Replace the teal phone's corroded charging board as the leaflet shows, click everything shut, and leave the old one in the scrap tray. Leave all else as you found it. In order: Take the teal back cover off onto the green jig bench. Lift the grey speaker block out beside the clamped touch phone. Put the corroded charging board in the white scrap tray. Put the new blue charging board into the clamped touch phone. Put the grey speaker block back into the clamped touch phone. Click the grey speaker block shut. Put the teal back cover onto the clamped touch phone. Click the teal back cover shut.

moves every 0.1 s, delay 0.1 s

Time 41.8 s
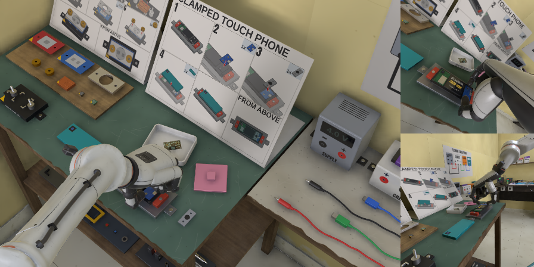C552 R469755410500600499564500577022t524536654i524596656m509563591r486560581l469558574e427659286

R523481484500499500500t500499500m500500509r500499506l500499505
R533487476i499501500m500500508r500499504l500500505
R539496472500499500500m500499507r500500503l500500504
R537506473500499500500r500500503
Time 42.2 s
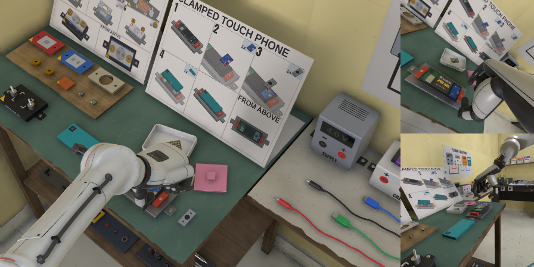C552 R476749405500600500563500578026t524534654i524599656m509563599r486558587l469557579e425660281

R532512478r500500503
R519518486500500500500m500500501r500500503l501500502
R507519495r500500503
R501515498l501499501
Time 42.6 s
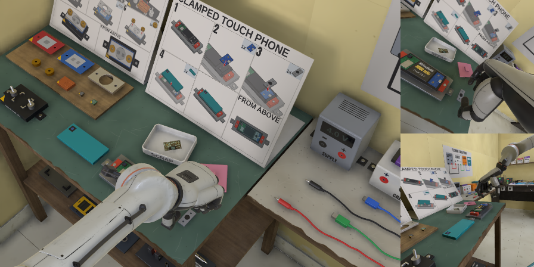C552 R491753395499600500562500578025t524534654i523599656m509561605r486558591l469557583e423660281

R500508499r500499502l501499501
hold
hold
hold
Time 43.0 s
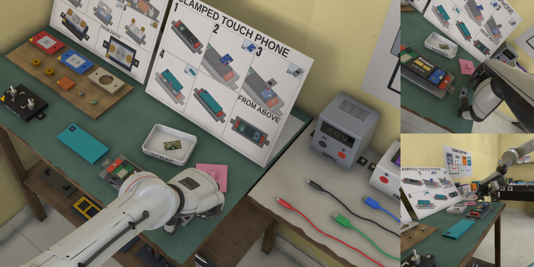C552 R491758395500600500562500578025t524534654i523599656m509562605r486557593l470556584e424660283

hold
hold
R499507500
R499513500
R499512499
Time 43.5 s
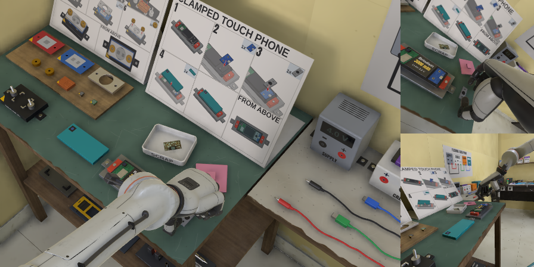C552 R491759395500600500562500578025t524534654i523599656m509562605r486557594l470556584e424659283

R500507499
R500503499
hold
hold
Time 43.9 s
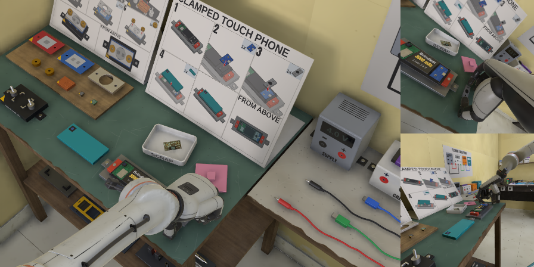C552 R491763395500600500562500578025t524534654i523599656m509562605r486557594l470556584e425659284

hold
Rt500506500i500495500
hold
Ri500495500
Rt500499500i500499500
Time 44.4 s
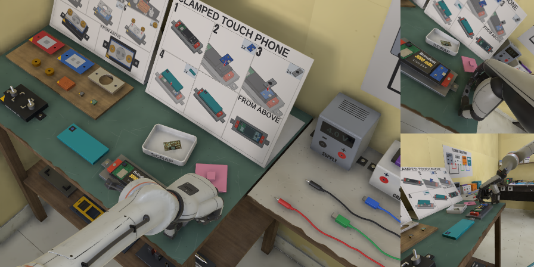C552 R491763395500600500562500578020t524537655i524596657m509562605r486557594l470556584e425659284

Rt500501499i501497499m500500498r500500498l500500499
Rt500502498i501496498m500499495r500500496l500500496
Rt501504499i501496499r500500496l501500496
Ri500496499m500500495r500500496l501501496
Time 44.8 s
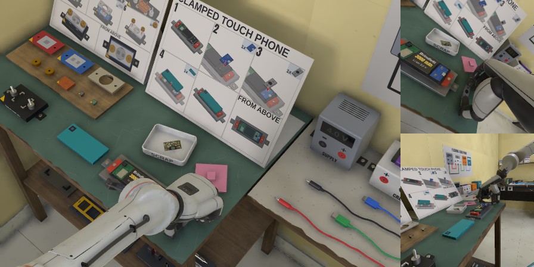C552 R491763395500600500562500578020t524537654i524595656m509561601r486557591l470556582e425659284

Rm500500495r500500496l501501497
Rt500504499r500500496l500501497
Rm500500496r500501496l500501497
R500497500
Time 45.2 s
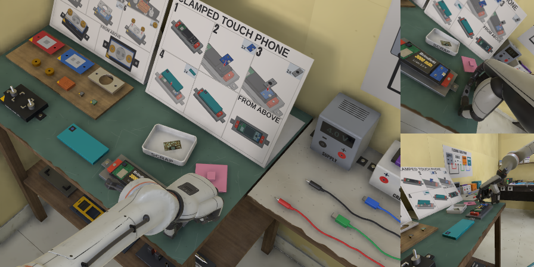C552 R491763395500600500562500578020t524537655i524595657m509561596r486557586l470557578e425659284

R500494500m500501497r499501497l500501497
R500487499
R500479499m500502498r499502498
R495473503
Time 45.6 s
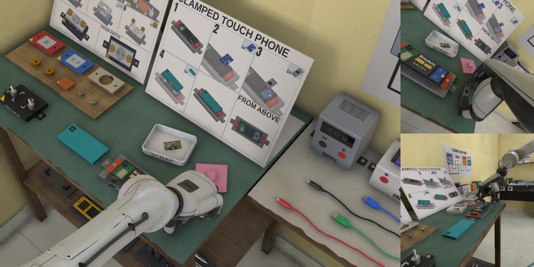C552 R491759395500600500562500578021t524537655i524595657m509562592r486558582l469558574e424659283

R487471509
R476477516500501500500
R467489523
R463498526499501500500
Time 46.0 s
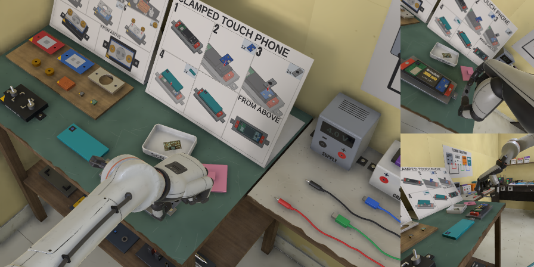C552 R483748400500600501563499578021t524537655i524595657m509563591r486559582l469558574e423660280

R464501524499501500500
R473503518
R484510510
R494512504501500501500
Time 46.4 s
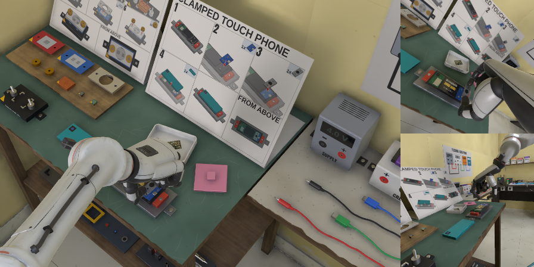C552 R470749409501600499564500577021t524537655i524595657m509563591r486559582l469558574e427659284

R499509500
R500504499
hold
hold
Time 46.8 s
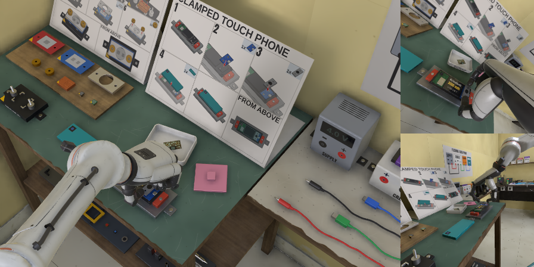C552 R469753410501600500564500577021t524537655i524595657m509563591r486559582l469558574e427659285

R501499499
hold
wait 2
R500501499
R500503499500499500500
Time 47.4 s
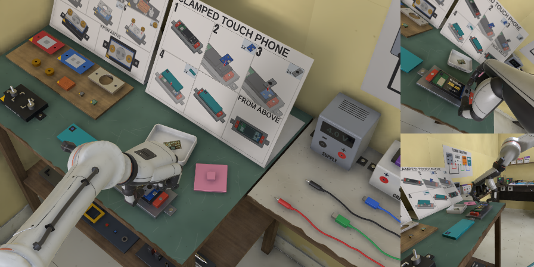C552 R469753410500600500564500577021t524537655i524595657m509563591r486559582l469558574e427659285

R501503499
R501503499
R500502499
R500502499
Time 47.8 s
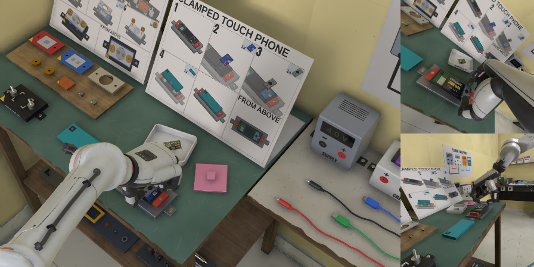C552 R469754409500600500563500577021t524537655i524595657m509563591r486559582l469558574e427659286

R500501499
R500501499
hold
hold
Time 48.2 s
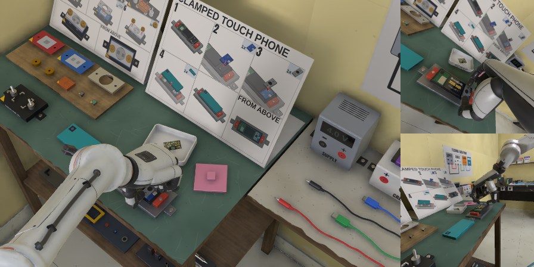C552 R469755409500600500563500577021t524537655i524595657m509563591r486559582l469558574e427659286

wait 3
Rt500502499i500498499
R501498499t499500500i500499500
Rt500499500i500501500
R500498499t500498500i500502500
R500497499t500497500i500503500
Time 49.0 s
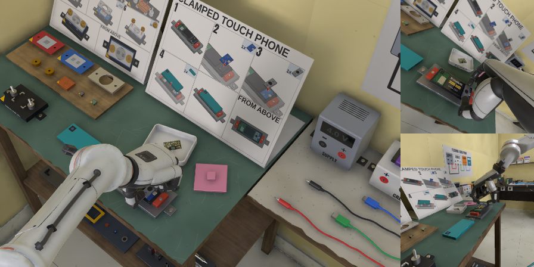C552 R469755409500600500563500577022t524536655i524595657m509563591r486559582l469558574e427659286

R500496499i500504500m500499506r500500504l501498503
R500496499m500499510r500499505l501497505
R500496499i500501500m500499510l501498508
Rm500500507r500500503
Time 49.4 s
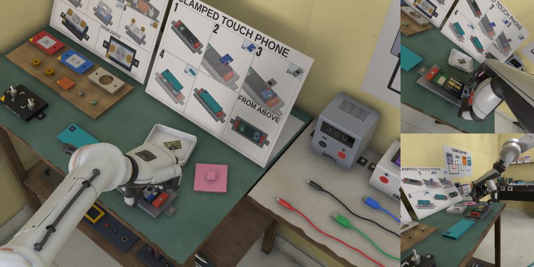C552 R469754409500600500563500577026t524534655i524600657m509562597r486559585l470556577e427659285

R501499499r500500503l500501504
Rm500500502r500500503l500500503
Rr500500503
Rt500504500i500497500m500500501r500499504
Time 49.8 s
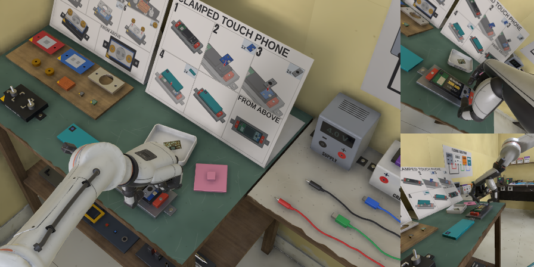C552 R469753409500600500563500577026t524533655i524600657m509562604r486558590l469556583e427659285

R500500499t500507500i500494500
R500501499r500499502
Ri500495500
R500501499
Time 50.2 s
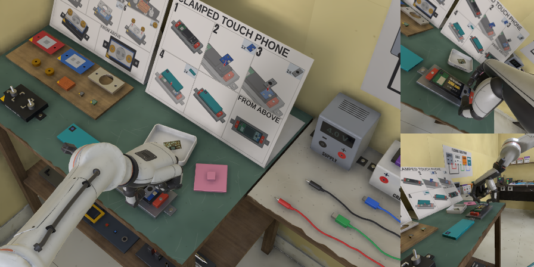C552 R469754409500600500563500577019t524538655i524595657m509562605r486557593l469556585e427659285

R500501499t500501500
R500502499t500502500
R500503499t500499500i500497499
R500504499t501502498i501494497m500500497r500500497l501500498
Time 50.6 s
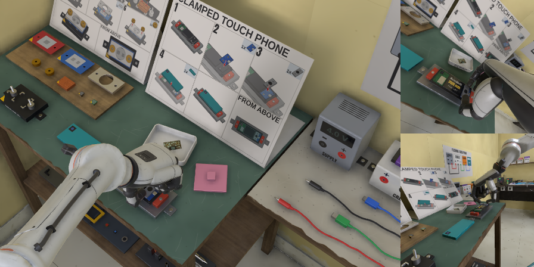C552 R469754409500600500563500577015t524541655i524592657m509562605r486557594l470556585e427659285

R500506499t501500500i500499500m499500500r500500501l501500500
R500507499t500503500i500498500m500500499r500500499l500500499
R500508499t500503500m500500495r500500496l501500496
R500510499m500500495r500500496l501501496
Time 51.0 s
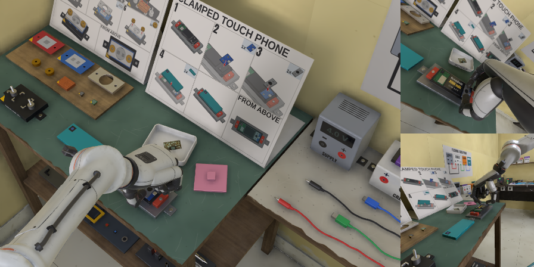C552 R469756409501600500563499577011t524542653i525588655m509562604r486557593l470556584e427659286

R500510498m500500495r500500496l501501496
Rt501501501i500501501m500500496r500501496l500501497
R500509498t501500501m500501497l500501497
Ri499502502m500501500r500501499l500500499
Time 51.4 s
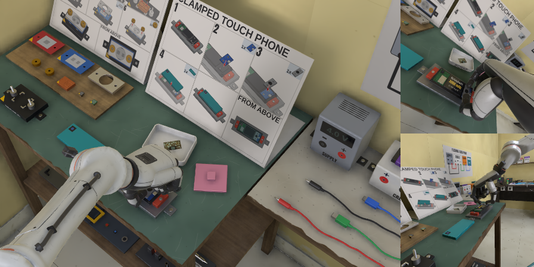C552 R469756409501600501563499577010t524544653i525588654m509562597r486557587l470557579e427659286

Rm500500502r500501501l500500501
R500509498t500499502m500499503r500500502l501499502
R500507498m500500503r500500502
R500497498t500496504i499506505m500500503r500500503l500500502
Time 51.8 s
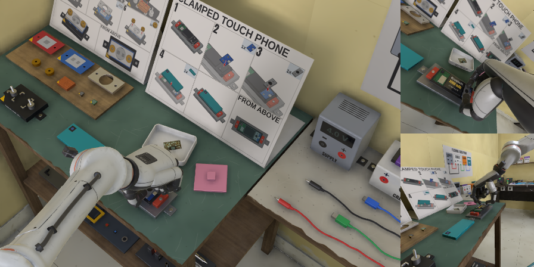C552 R469756409500600501563499577010t524544652i525588654m509562598r486558587l470556579e427659286

R498486500t497490507i497512509m500500503r500500503l500500502
R489478509t497486508i497513507m500500503r499500503l500498504
R478476519t497488507i498512506m500500505r499500503l501499504
R469486527r500500503
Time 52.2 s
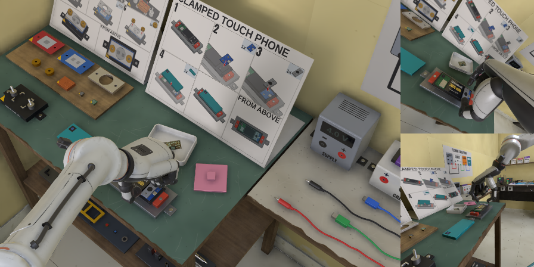C552 R466750412500600500563500577028t521532661i522601662m509562602r486558591l470555583e427659285

R464495531
R461500532
R462500532
R461500533501501501500t501499500
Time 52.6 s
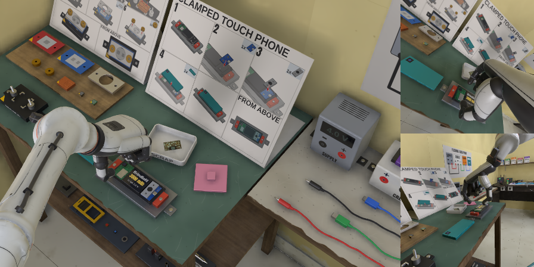C552 R452747424501600499564500577035t521527664i522606665m509562606r486558593l470555585e429659295

R462500532
R462500531
R462500532
R465504529
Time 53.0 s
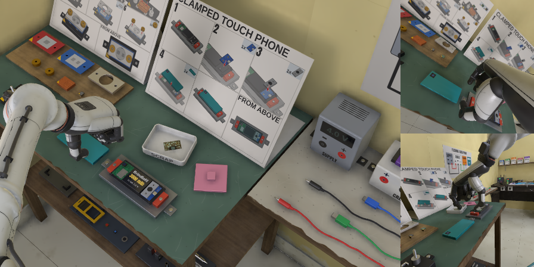C552 R433747440501600500564500576036t522527664i522606665m509562606r486558593l470555585e427661309

R470509525501500501500
R483514514
R494517505
R500513499
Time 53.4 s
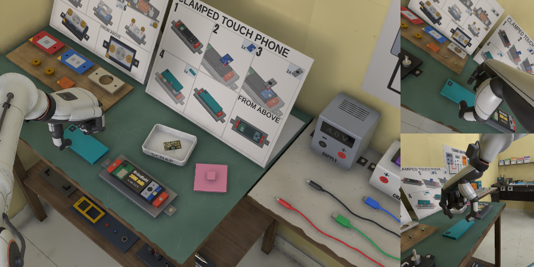C552 R422752449500600499565500576036t522526664i522606665m509562606r486558594l470555585e423665321

R501507498
hold
R501500499500500500500
hold
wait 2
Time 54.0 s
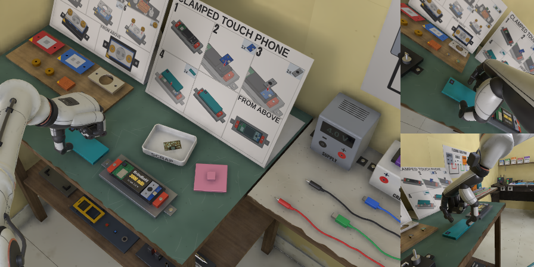C552 R422755448500600500565500576036t522526664i522606665m509562606r486558594l470555585e423665322

R500504499500499500500
R499510499500498500500
R499512499
R500509499
R500505499
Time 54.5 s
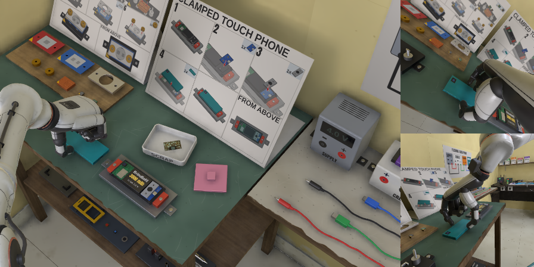C552 R422759448500600500563500578036t522526664i522606665m509562606r486558594l470555585e423665322

R501503499
hold
hold
Rt502506491i502495491
hold
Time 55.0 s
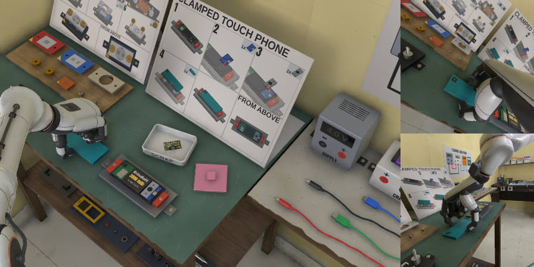C552 R422760448500600500563500578036t522526664i522606665m509562606r486558594l470555585e423666323

R500500500t501504494i500498496
Rt499501504i499498504m500500499r500500499l500500499
R500499499m500500496r500500497l500501497
Rt500503500i501496499r500500496
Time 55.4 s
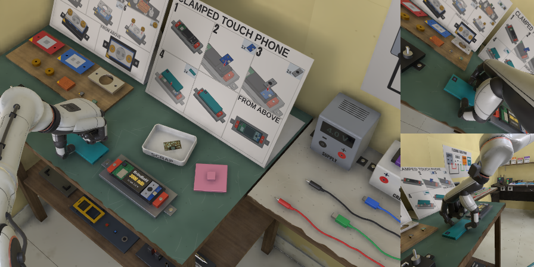C552 R422761449500600500563500578029t523531657i523602659m509562605r486558593l470555584e423666323

Ri501497497m500500496r500500496l500501497
Rm500500497
Rl501500498
hold
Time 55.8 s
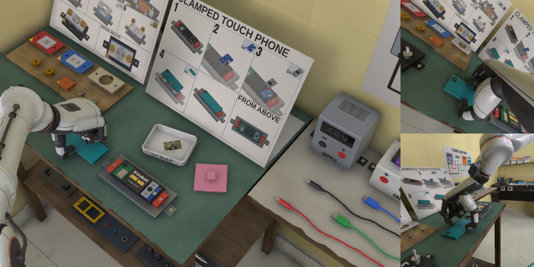C552 R422761449500600500563500577029t523531658i523601659m509562601r486558589l469557581e423666323

R500499499m500500499r499501499
R500498499m500500498r499501498l500500499
R500497499
R500492499t500504499m500500498r500501498l500501498
R500486499i500496499m500501497r500501497l500501498
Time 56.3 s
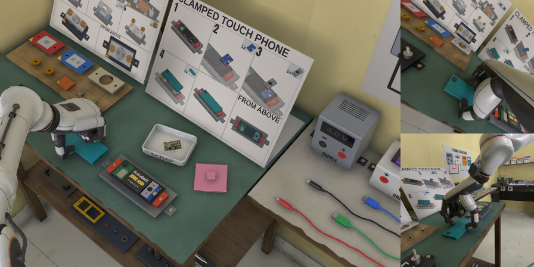C552 R422760448500600500563500578029t523531658i523601659m509562598r486558587l469557579e423666323

R502476498t500505498m500501496r500501497l501501497
R505465496i501495498m500500496r500501496l501501497
R515466487501500501500m500500496r500501496l500501497
R529479475502500502500t500505499m500501496l500501497
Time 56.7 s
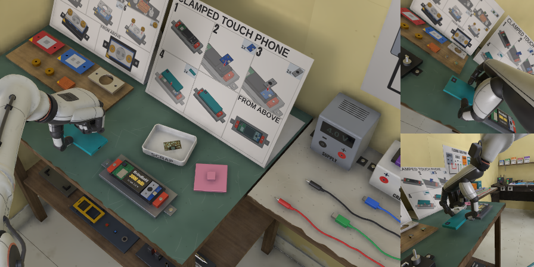C552 R423749447500600500563500578030t523531657i523601659m509563593r486559583l469558575e423664320

R539492466502500502500r499502498
R541497465501500502500
R542499464501500502500r500501499
R542499464502500502500
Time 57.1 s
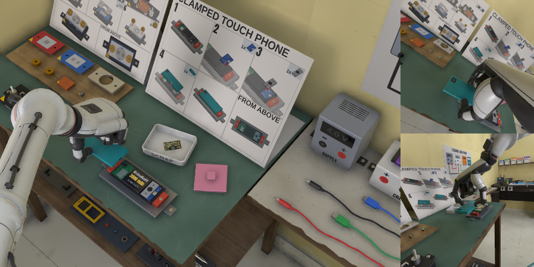C552 R437745436497600503563500578030t522531658i523601658m509564590r485561580l469559573e428660304

R540499465502501502500
R539499466501501502500
R531502473
R519508483500500500500
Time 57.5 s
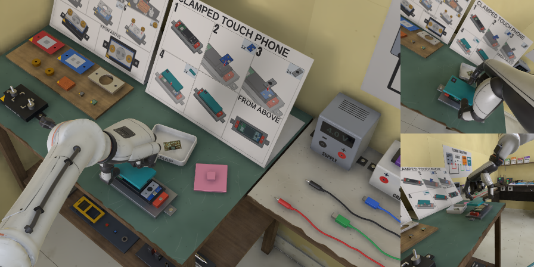C552 R457746420493600506563500578030t522531658i523601658m509564589r486561580l469559573e428659289

R509511492
R504509497
R501504499
hold
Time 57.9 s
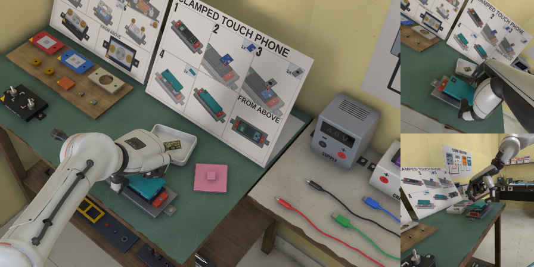C552 R460750417493600506563500578030t522531658i523601658m509564589r486561580l469559573e428659286

R500500499
hold
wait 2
R500501499500501500500
R500504499499501500500
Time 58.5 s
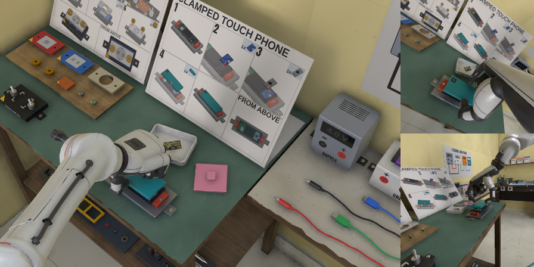C552 R460750417493600506563500578030t522531658i523601658m509564589r486561580l469559573e428659287

R500505499
R500504499
R500504499
R500504499
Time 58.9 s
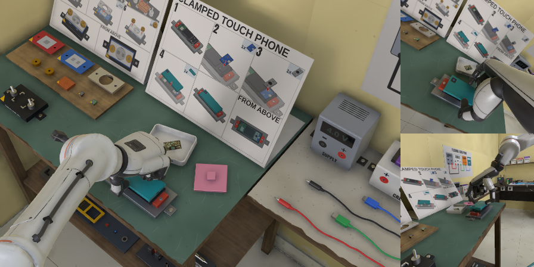C552 R460752416493600505564501577030t522531658i523601658m509564589r486561580l469559573e428659288

R500503499
R500502499
R500502499
R500502499
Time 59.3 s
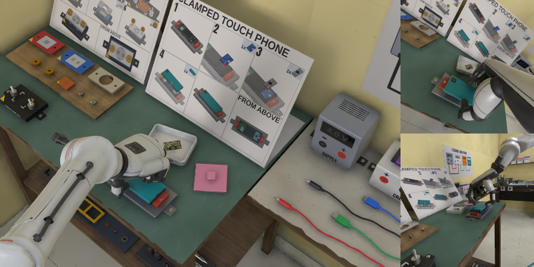C552 R460754416493600505564501577030t522531658i523601658m509564589r486561580l469559573e428659288

hold
hold
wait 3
R500498499500501500500
R500496499
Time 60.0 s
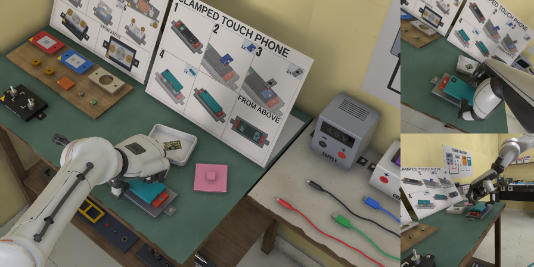C552 R460754416493600505564500577030t522531658i523601658m509564589r486561580l469559573e428659288

R501496499500501500500
hold
R500500499
R500501500
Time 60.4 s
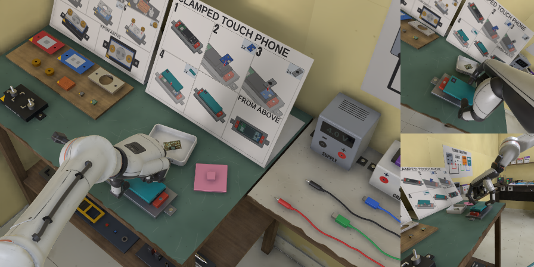C552 R460753416493600505565500576030t522531658i523601658m509564589r486561580l469559573e428659288

R500501500t501505498i500496499
R501501499
hold
R500500499
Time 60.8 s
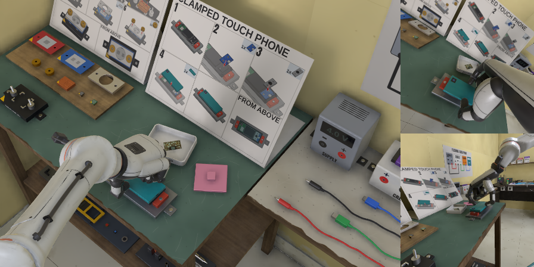C552 R460754416493600505565501576030t523531657i523602658m509564589r486561580l469559573e428659288

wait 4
R501500499
hold
hold
Rt500503499i500498499
R500499499t499500500i500500501
Rt500499502i500501502
R500498499t497498504i499502504
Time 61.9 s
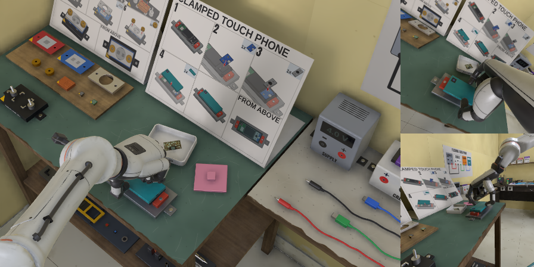C552 R460754416494600505565500576030t523531657i523602658m509564589r486561580l469559573e428659288

R500495499498499498500t499497505i499503505
R500493499497498496500t498499503i499502505
R500493500497498495500t500499503m500499502r500499502l500499502
R500495500498499496500i500501501m500499508r500500505l500500504
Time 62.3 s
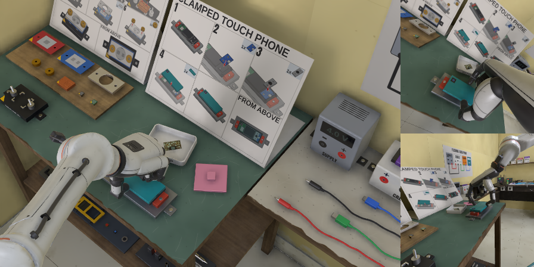C552 R460753416496600503564500577035t521528662i522605664m509564589r486561580l469559573e428659288

Rt501498501m500499508r500499506l500498504
R500499499499500500500m500500509r500495506l502496505
Rm500499508r500496506l501497505
Rr500499507l501500503
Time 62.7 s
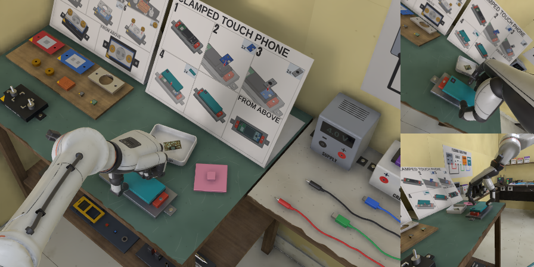C552 R460751416500600500563500578036t521527664i522606665m509562599r486558586l469556578e428659289

Rt501503495i501498495m500500504l500500505
Rt502505491i502492491
R500500499t501505492i501496492r500500501
R500501499t501504496i501496496
